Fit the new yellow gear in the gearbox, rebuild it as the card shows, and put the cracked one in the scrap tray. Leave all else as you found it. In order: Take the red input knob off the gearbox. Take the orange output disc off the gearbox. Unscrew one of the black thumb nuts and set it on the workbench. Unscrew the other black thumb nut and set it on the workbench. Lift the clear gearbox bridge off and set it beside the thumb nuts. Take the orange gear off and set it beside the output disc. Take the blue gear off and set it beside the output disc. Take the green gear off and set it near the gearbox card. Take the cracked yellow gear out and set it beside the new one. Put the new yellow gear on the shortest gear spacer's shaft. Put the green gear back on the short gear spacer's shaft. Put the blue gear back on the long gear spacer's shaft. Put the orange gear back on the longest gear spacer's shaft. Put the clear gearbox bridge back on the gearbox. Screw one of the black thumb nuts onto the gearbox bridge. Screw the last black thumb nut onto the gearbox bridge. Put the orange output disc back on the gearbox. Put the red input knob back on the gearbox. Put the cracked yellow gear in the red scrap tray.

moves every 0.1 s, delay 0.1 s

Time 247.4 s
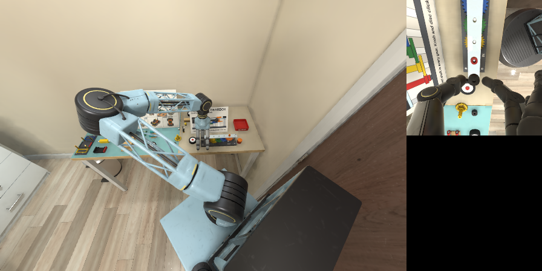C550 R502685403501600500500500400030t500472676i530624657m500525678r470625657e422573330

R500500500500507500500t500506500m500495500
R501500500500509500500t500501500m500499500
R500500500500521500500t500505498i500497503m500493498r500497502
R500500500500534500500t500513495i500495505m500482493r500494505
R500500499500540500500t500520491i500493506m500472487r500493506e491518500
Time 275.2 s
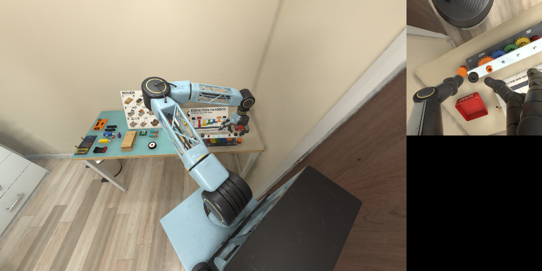C550 R562681407501600500404501529047t500463676i530619662m500533678r470620661e452585377

R500499500500458500500i500505495r500505496
R500500499500458499500i500503497
R500499499500458499500r500501499e504484495
R500500499500458500500
R500500500500458500500e507484496
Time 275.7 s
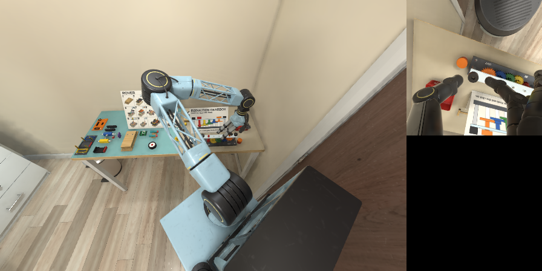C550 R562681407501600500412501452048t500463676i530624657m500534678r470624657e455576375

R501500499500459499500
R501499499500460499500
R503495500499469500500
R505491500499479500500
R508492500499484500500e509493502
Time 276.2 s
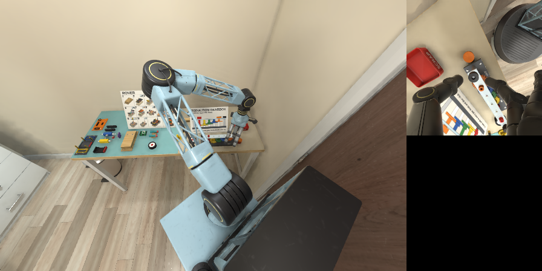C550 R563679406501600500458500409048t500463676i530624657m500534678r470624657e460567373

R512497499499485501500
R514507500498485501500
R515517500498485500500
R514526500499485500500
R513531499499485500500
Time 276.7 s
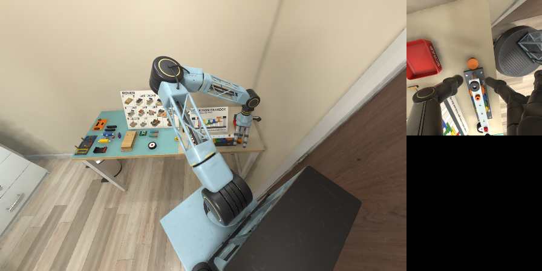C550 R570685406500600497485497401048t500463676i530624657m500534678r470624657e469568379

R510530499499484500500e512513514
R505524500499485499500
R502513500500491499500
hold
hold
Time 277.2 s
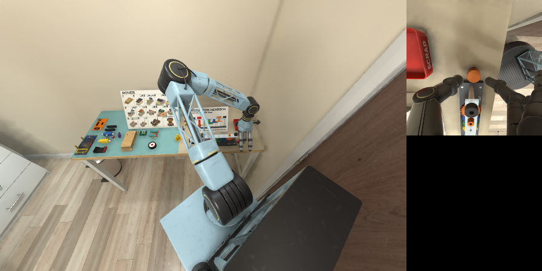C550 R573695406501600495506495400048t500463676i530624657m500534678r470624657e473572383

hold
hold
hold
R500509500
R499517500
R499517500
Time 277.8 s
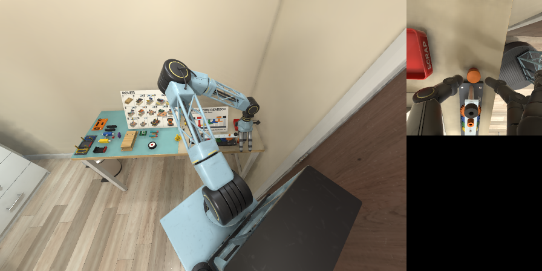C550 R573698406501600495505495400048t500463676i530624657m500534678r470624657e473574385

R499509500
R499504499
hold
R500500500
hold
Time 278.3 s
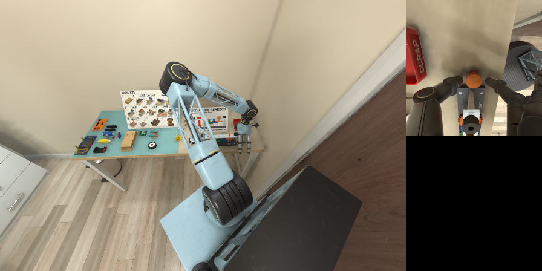C550 R572701406501600495505495400048t500463676i530624657m500534678r470624657e473575385

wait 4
R499500500
hold
hold
hold
Rt500503500m500497500
Rt500505500m500495500
R501499500
Rt500505500m500495500
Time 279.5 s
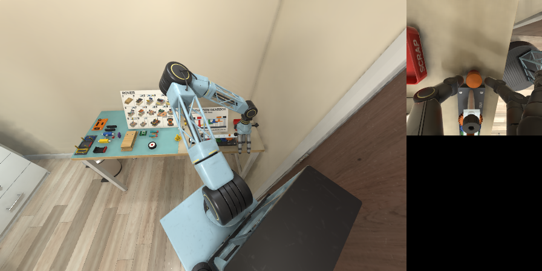C550 R572701406501600495505495400042t500466676i530624657m500531678r470624657e473575385

Rt500504500m500496500
Rt500504500m500496500
Rt500504500m500496500
Rt500502500m500495499
Rt500510497i500496504m500484495r500495504
Rt500518494i500493506m500473489r500493506
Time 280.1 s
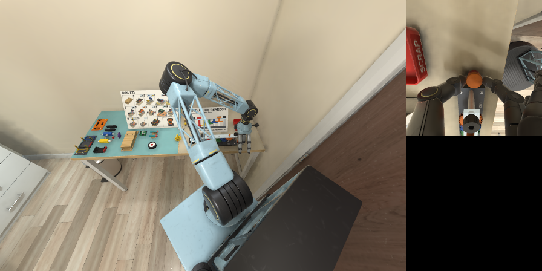C550 R572701406501600495505495400033t500471676i530624657m500526678r470624657e473575385

R500497500t500521492i500492506m500470487r500492506
R500492499t500521492i500492506m500469487r500492506
R500481499i500492506r500492506
R500469500i500492505r500492505e494485489
R500460500i500492505r500492505e493482486
